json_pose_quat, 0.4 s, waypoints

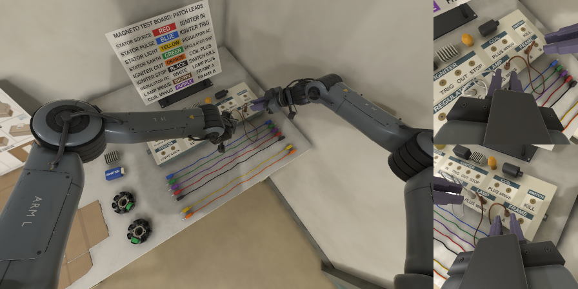R 671 -194 105, 31 62 -72, 91 -42 3, 20. L 609 -69 104, 66 -21 -72, -34 -94 -3, 20. Base. Head -3 66. Camera 219 -3 736, 40 -2 -92, -5 -100 0
{"right": {"position": [0.671, -0.194, 0.105], "rotation": [0.186, -0.779, -0.505, -0.322], "gripper": 0.020}, "left": {"position": [0.609, -0.069, 0.104], "rotation": [0.051, 0.914, -0.163, 0.368], "gripper": 0.020}, "base": [0.000, 0.000, 0.000], "head": [-0.052, 1.159]}

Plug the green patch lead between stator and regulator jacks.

{"right": {"position": [0.645, -0.219, 0.131], "rotation": [0.066, -0.742, -0.638, -0.198]}, "left": {"position": [0.538, -0.008, 0.131], "rotation": [-0.008, 0.940, -0.274, 0.201]}, "head": [-0.053, 1.159]}
